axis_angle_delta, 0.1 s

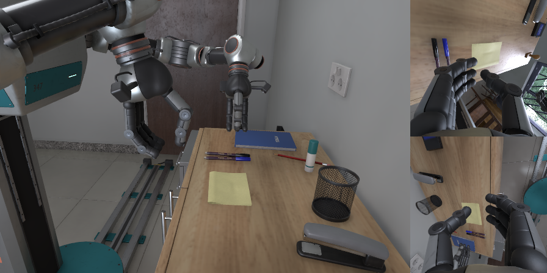R 493 -277 201, 30 0 -95, -95 0 -30, 26, tips 0 -23 145, 23 21 147, 0 21 147, -23 21 147. L 630 23 129, 2 -54 -84, -1 -84 54, 6, tips 0 12 145, 23 -12 147, 0 -12 146, -23 -12 147. Base. Camera 597 -719 397, -7 92 -38, 100 9 2

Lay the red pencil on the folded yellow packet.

right position: 0.0 0.0 0.0; gripper: 2.6; thumb: 0.0 0.0 0.0; index: 0.0 0.0 0.0; middle: 0.0 0.0 0.0; ring: 0.0 0.0 0.0
left position: 0.0 0.0 0.0; gripper: 0.7; thumb: 0.0 0.0 0.0; index: 0.0 0.0 0.0; middle: 0.0 0.0 0.0; ring: 0.0 0.0 0.0
base: 0.0 0.0 -1.0
